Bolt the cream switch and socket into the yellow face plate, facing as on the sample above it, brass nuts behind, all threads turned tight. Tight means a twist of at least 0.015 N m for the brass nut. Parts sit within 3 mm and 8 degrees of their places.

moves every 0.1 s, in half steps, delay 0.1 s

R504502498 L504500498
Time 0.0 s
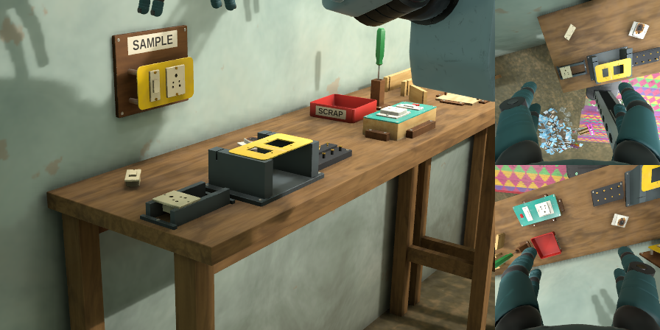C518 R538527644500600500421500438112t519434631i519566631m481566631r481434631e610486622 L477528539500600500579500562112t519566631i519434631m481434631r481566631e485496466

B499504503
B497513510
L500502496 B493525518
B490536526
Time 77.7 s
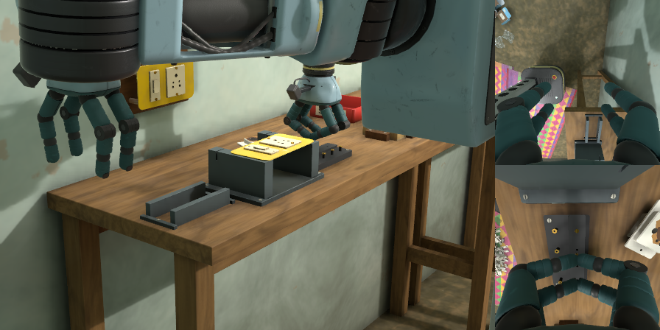C518 R531595597499600501421499561000t519494609i519506610m481505608r481495608e607518601 L451567469500600500421500562075t519546631i519455631m481455631r481545631e472515399

R449414428499500498500
R430436404e398464501
R415464386e371470495
R411484377e351478484
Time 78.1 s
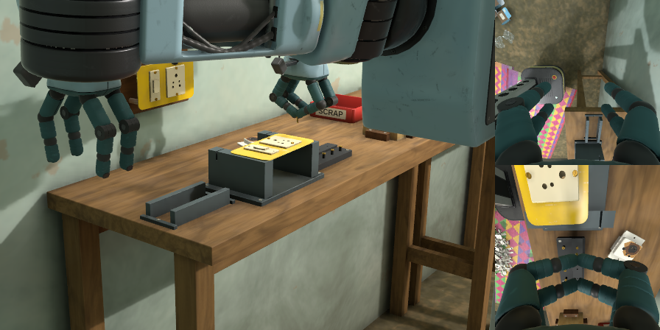C518 R521585584500600501421500561000t519494609i519506610m481505608r481495608e597514601 L451567469500600500421500562075t519546631i519455631m481455631r481545631e472515399

R412496375e349488474
R417502379e351490463
R433510401
R450514426
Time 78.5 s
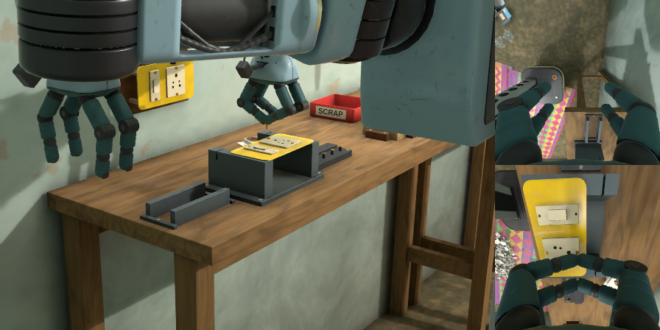C518 R506585564501600501421500561000t519494609i519506610m481505608r481495608e578512598 L451567469500600500421500562075t519546631i519455631m481455631r481545631e472515399

R473512457
R487508480
hold
R502504499
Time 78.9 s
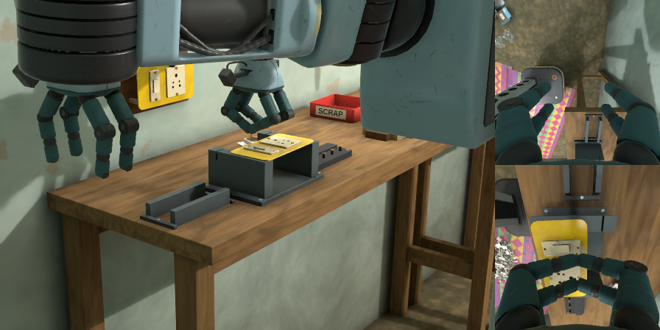C518 R503586560500600500421500561000t519494609i519506610m481505608r481495608e573513596 L451567469500600500421500562075t519546631i519455631m481455631r481545631e472515399

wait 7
R503500503
hold
hold
R503504503
R501508502
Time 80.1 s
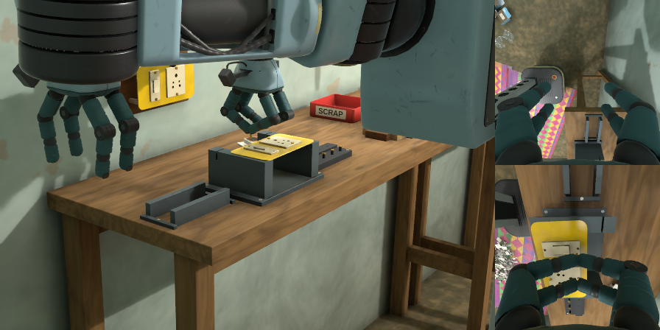C518 R503586560500600500421500561000t519494609i519506610m481505608r481495608e573513596 L451567469500600500421500562075t519546631i519455631m481455631r481545631e472515399

R498512501
R498516501
R500516500
R503514501
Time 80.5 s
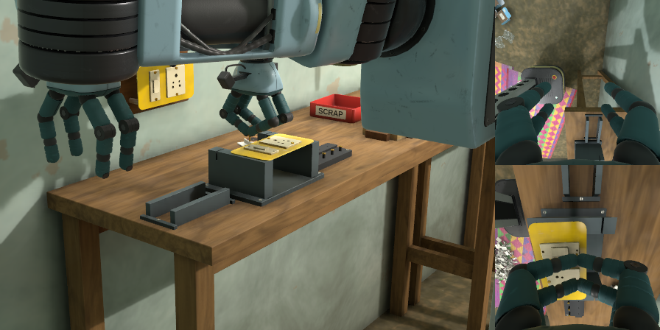C518 R503587560500600500421500561000t519494609i519506610m481505608r481495608e572514596 L451567469500600500421500562075t519546631i519455631m481455631r481545631e472515399

R503512503
R505510502
R505510502
R505510502
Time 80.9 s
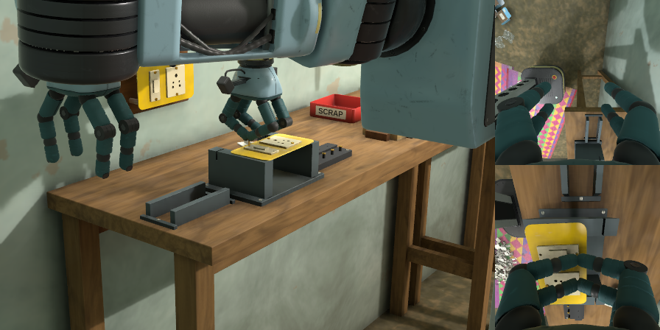C518 R503589560500600500421500561000t519494609i519506610m481505608r481495608e572514596 L451567469500600500421500562075t519546631i519455631m481455631r481545631e472515399

R503510503
R503508501
hold
hold
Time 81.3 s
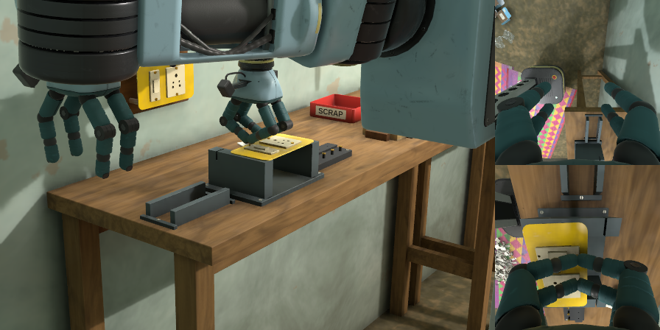C518 R503590560500600500421500561000t519494609i519506610m481505608r481495608e572515596 L451567469500600500421500562075t519546631i519455631m481455631r481545631e472515399

hold
Rt500504497i500493495m500494496r500506496
Rt500501499i500498499m500499499r500501499
Rt500498500i500502500m500502500r500498500
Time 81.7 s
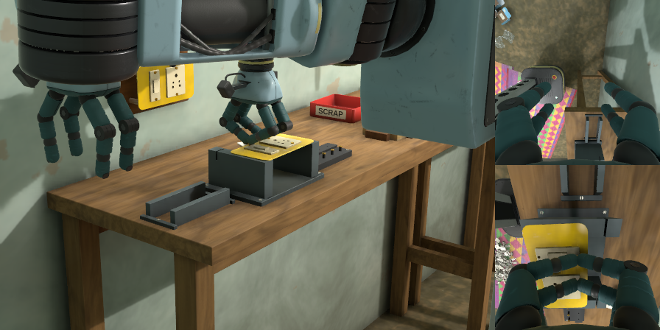C518 R503590559500600500421500561000t519494609i519506610m481506609r481494608e572515596 L451567469500600500421500562075t519546631i519455631m481455631r481545631e472515399

Rt500496500i500504500m500504500r500496500
Rt500492500i500509500m500508500r500492500
Rt500493500
Rm500506500
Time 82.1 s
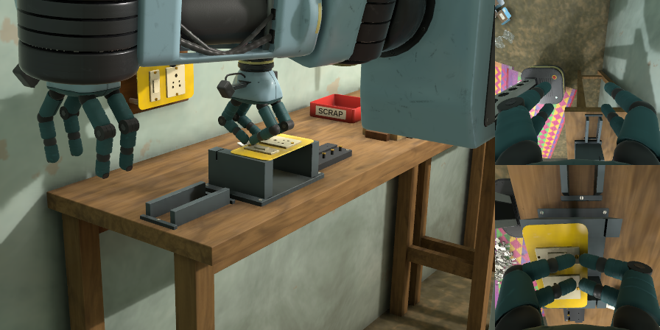C518 R503590559500600500421500561011t519486609i519514610m481513609r481487609e572515596 L451567469500600500421500562075t519546631i519455631m481455631r481545631e472515399

Ri500502499
R503500503
R503492503r500499500
R507482506
R517472519
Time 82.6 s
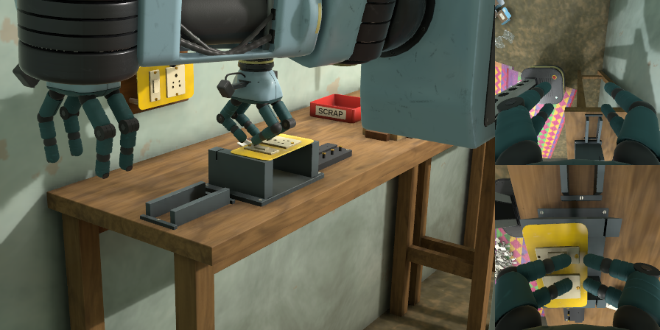C518 R503590560500600500421500561013t519485609i519515609m481515609r481485609e572514596 L451567469500600500421500562075t519546631i519455631m481455631r481545631e472515399

R533468540
R559476575
R581486604498502501500
R596498624
